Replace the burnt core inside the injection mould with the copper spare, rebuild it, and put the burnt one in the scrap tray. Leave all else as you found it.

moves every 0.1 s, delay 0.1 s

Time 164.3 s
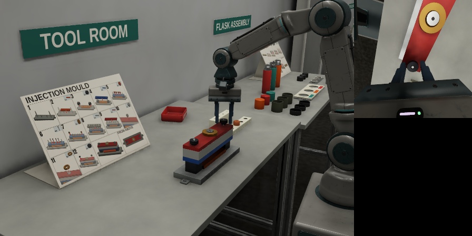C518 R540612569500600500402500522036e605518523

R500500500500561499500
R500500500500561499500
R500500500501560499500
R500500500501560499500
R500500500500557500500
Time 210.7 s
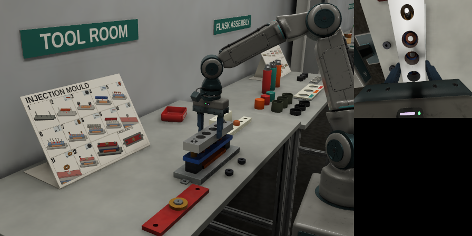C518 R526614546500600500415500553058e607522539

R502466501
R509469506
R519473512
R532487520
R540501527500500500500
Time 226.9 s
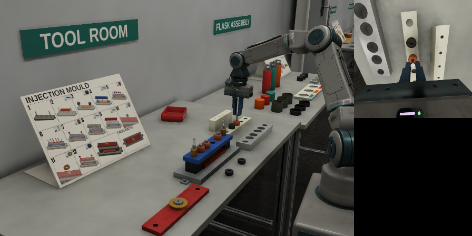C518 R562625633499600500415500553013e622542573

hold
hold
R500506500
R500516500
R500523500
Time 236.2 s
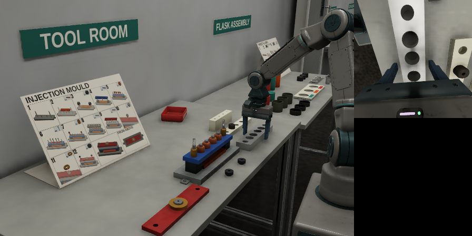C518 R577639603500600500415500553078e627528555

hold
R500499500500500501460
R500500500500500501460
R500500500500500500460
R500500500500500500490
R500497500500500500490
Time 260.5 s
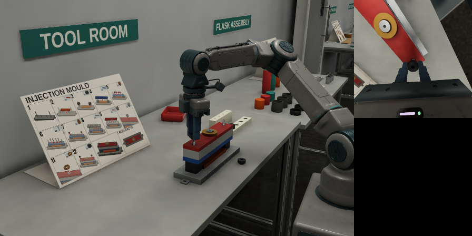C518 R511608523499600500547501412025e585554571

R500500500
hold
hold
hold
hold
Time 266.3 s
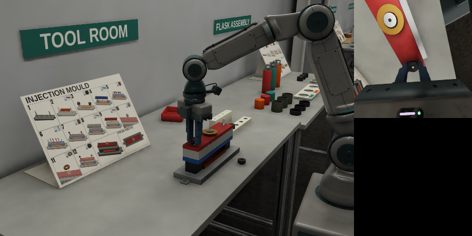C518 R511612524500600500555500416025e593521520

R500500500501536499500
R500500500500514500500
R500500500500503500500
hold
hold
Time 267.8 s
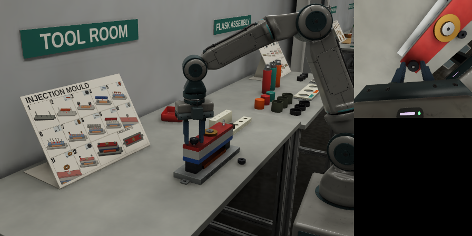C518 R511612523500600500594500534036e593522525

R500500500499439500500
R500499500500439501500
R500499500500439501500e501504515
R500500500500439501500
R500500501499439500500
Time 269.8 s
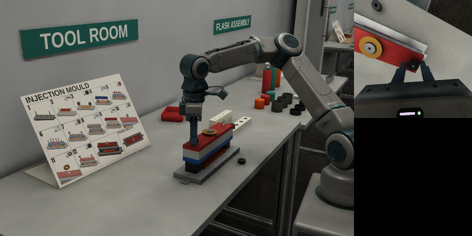C518 R511612523500600500505500400036e587548567

R500500500500464500500
R500500499500486500500
hold
hold
R500501501499525500486e504492496
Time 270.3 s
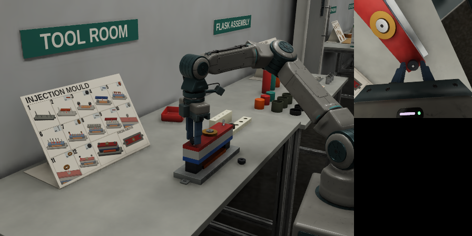C518 R511612523500600500547500412036e585554571

R500500500500549500500
R500500501500561499500
R500500500500562499500e509475480
R499500500500561499500
R499500500501561499500
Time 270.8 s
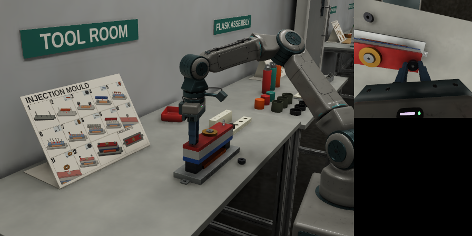C518 R511612523500600499461499408026e588545565

R499500500501561499496
R499500499501561500500e507479475
R499500499501561499500
R499500499500561499500
R499501499500561499500
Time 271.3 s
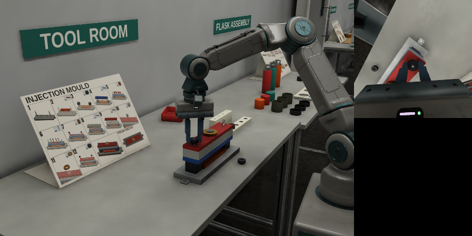C518 R511612524500600499400500505025e592532549

R499501499501561499500
R499501499501561499500e501489477
R498501500500561499500
R498501500500560500500
R498501500501561499500
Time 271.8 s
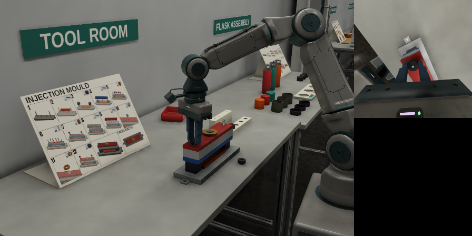C518 R511612524500600499450501586025e593526539

R498501500500561499500
R498501500500561500500e499496486
R498501500501561500500
R498502500501561499500
R499502500501561499500
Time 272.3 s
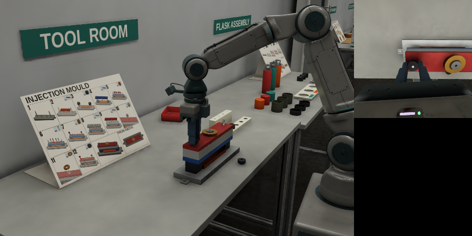C518 R511612523500600500555500584025e593523530

R499502501500561500500
R499502501501561500500
R499502501501561499500e498499493
R500502501501561499500
R500502501500561499500
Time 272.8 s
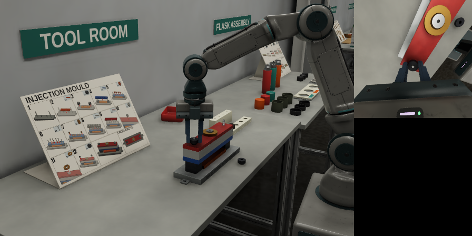C518 R511612523500600500599500489025e593522523

R500502501500561499500
R500502501501561499500
R500502501501561498500
R500502500500557498500
R501502500500536499500
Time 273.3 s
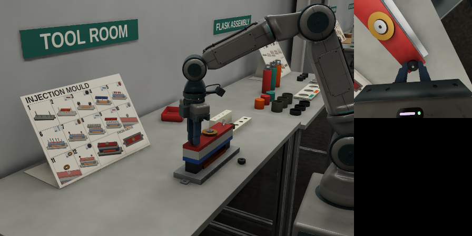C518 R511612524500600500535500406025e593521519

R501502500500514500500
hold
hold
R501502500500475499515e499502507
R501502500500450500511
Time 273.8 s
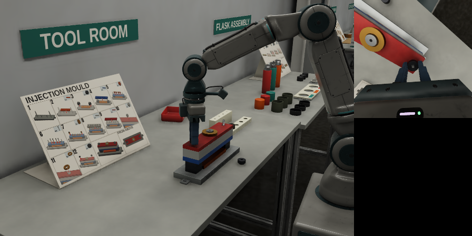C518 R511612524500600500525500403041e592521518

R500501501500439500500
R500500500500438501500
R500500500499439500500
R500500500499439500500
R500500500499439501500e501502512
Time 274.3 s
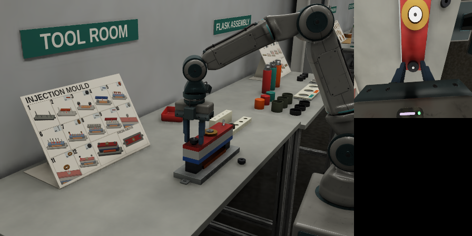C518 R511612524500600500598500479036e593522522

R500500500499439501500
R500499501500439501500
R499500500500439501500
R500500499500439500500
R500500500500439500500e500504516
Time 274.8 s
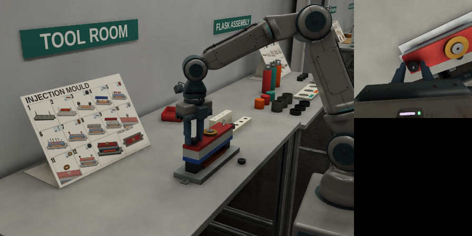C518 R511612524500600500571501571036e593523527

R500499500499439501500
R500500501499439501500
R500500500500439501500
R500500499500439500500
R500500500500439500500e499508522
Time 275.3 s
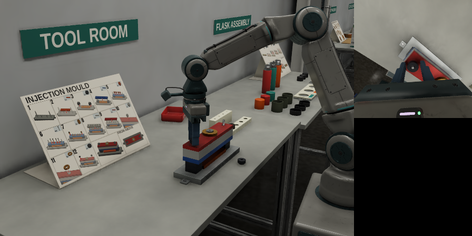C518 R511612524500600500469500595036e593525535

R500500500500439501500
R500500501500439501500
R500499500500439501500e498513525
R499500500500439501500
R500500500499439501500
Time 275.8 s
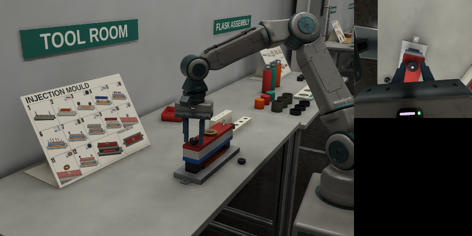C518 R511612524500600500401500514036e593530546

R500500500500439500500
R500500500500439501500e493522527
R500500500500440501500
R500500500500440501500
R500500500500439501500
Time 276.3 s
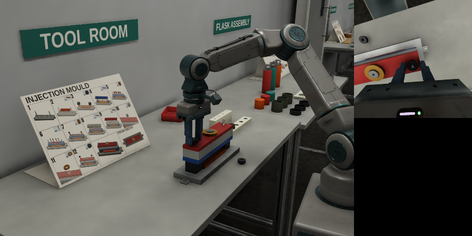C518 R511612523500600500442500418036e590540560

R500500500500439500500e490527523
R500500501500439500500
R500500500500443501500
R500500500500464500500
R500500500500486500500
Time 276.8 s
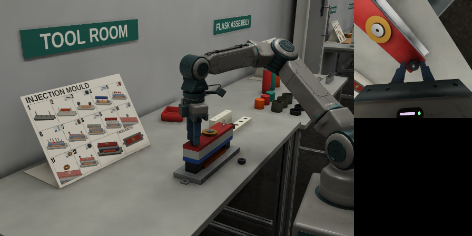C518 R511612524500600500545500411036e585554572

hold
hold
R501500500500525500486
R500500500500550499500e508480487
R500500501500561499500
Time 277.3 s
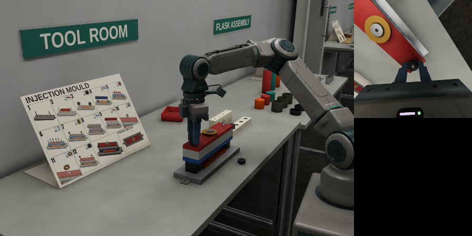C518 R511612523500600500526500403027e585553571

R500500500500561499500
R500500500501561499495
R500500500501561499500e508477477
R500500500500561499500
R500500499500561499500
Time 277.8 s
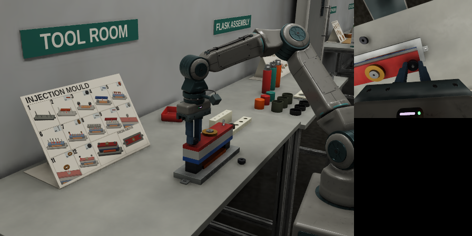C518 R511612524500600499418500442026e591538558

R500500499501561499500
R500500499501561499500e504482474
R500500499501561499500
R499500499500560499500
R499500499500560499500
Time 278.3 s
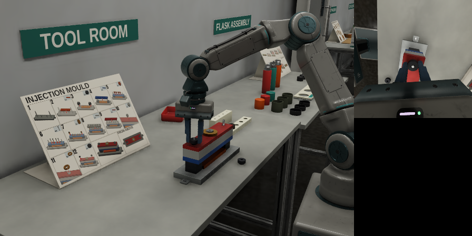C518 R511612524500600500412500547025e593528544

R499501499500561499500
R498501499500561499500e499493481
R498501499500561499500
R498501499500561499500
R498501499501561499500
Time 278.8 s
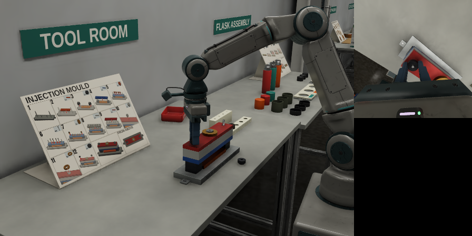C518 R512612524500600499491501600026e593525534

R498501500501561499500e498497488
R498501500501561500500
R498501500500561500500
R498501500500561499500
R499501501501561499500
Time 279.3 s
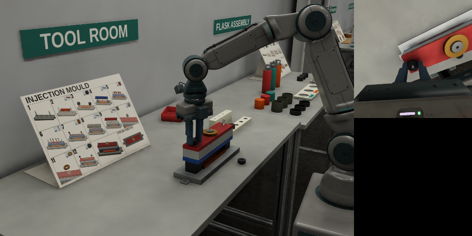C518 R511612523500600499585500552025e593523527

R499501501501561499500
R499501501501560499500e499499493
R499501501501560499500
R500502501501561499500
R500502501501561499500
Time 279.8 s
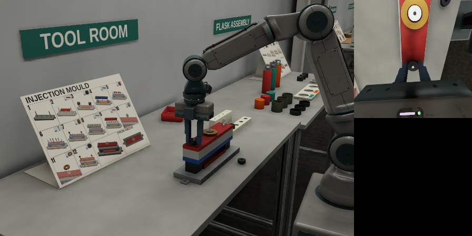C518 R511612523500600499585500448025e593522522

R500502501501561499500
R501502501500557499500
R501502501500537499500
hold
R501502501500502499500
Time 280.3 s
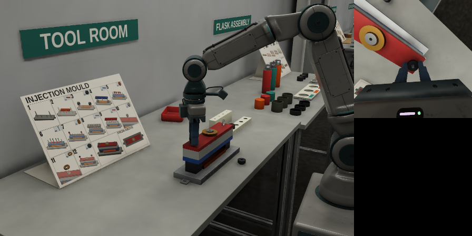C518 R511612524499600499514500401025e592521517

hold
R501501501500495499515
R501501501500475499511e499502507
R500501500500453500500
R500501500500441500500
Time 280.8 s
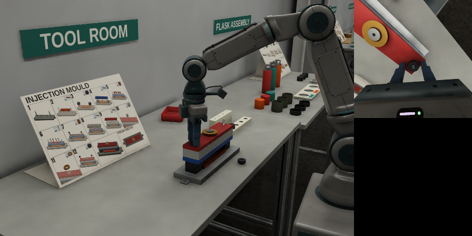C518 R511612524500600500536500407036e592521518

R500500499500438500500
R500500500499439500500
R500500500499439501500
R501500500499439501500e501501512
R501500500500439501500
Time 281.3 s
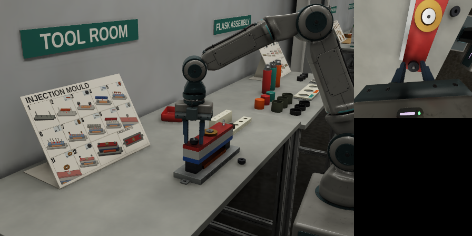C518 R511613524500600500600500490036e593522522

R500500501500439500500
R500500500500439500500
R500500500499439500500
R500500500499439501500e501504515
R500500500499439501500
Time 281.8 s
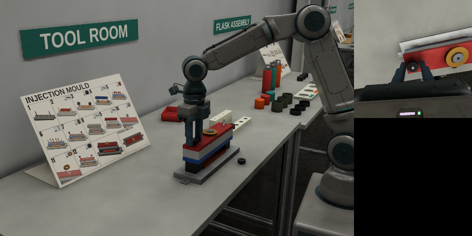C518 R511613524500600500553500585036e593523528

R500500500500439501500
R500499500500439501500
R500500500500439501500e500507519
R500500501500439501500
R500500500500439500500
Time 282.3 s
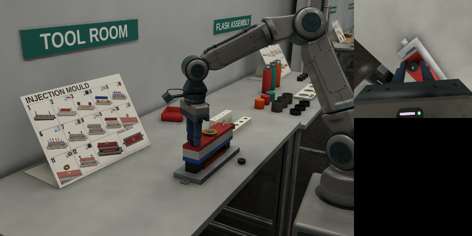C518 R511613524500600500448500586036e593525536

R500500499500439500500e498511524
R500500500500439501500
R501500501499439501500
R501499500500439501500
R500500500500440501500e495520528
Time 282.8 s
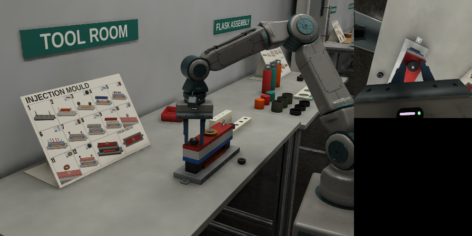C518 R511613524500600499400500492036e592531549

R500500500500440501500
R499500501500439500500
R500500500500439500500
R500500500500439501500
R500500501500439501500e491527524
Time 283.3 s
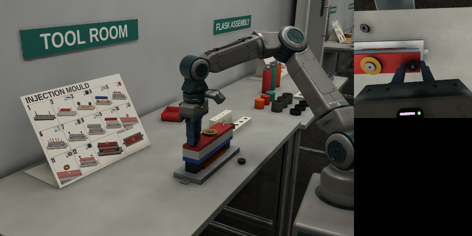C518 R511613524500600500462500407036e589542562

R500500500500439501500
R500501500500443500500
R500500500500464500500
R500500500500486500500
hold
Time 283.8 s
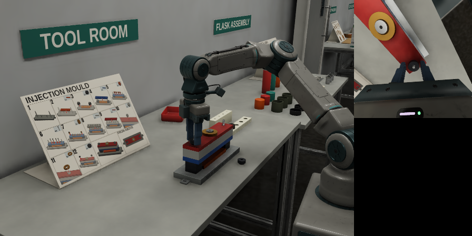C518 R511613524500600500547500412036e585554572

hold
R500500500500523500481
R500500499500546499500
R499500501500556499500e508478484
R499500501500556499500
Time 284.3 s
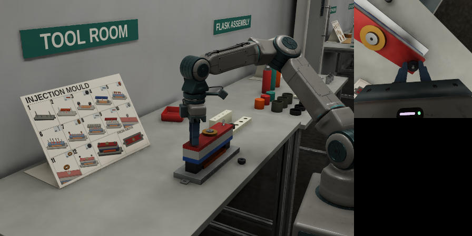C518 R511613523500600500498500400027e587548567

R499500501500556500500
R499500500500557500500
R499500500500557499500e507479478
R499500500500556499500
R499500500501556499500
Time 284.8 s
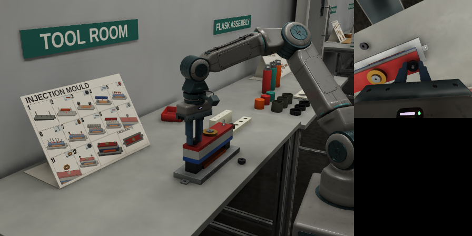C518 R511613523500600499419500441027e590539558

R499500500501556499500e504482475
R499500500501556499500
R499500500501556499500
R499500500501556499500e502488477
R499500500500556499500
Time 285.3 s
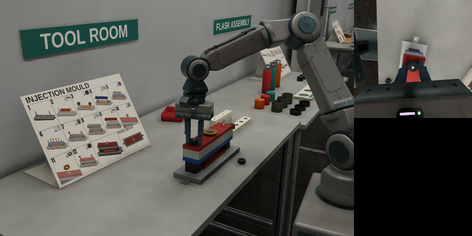C518 R511613524500600500407500538026e593530545

R499500500500556499500
R499500500500556499500
R499500500501556499490e499494484
R499500500501556499500
R499500500500556499500
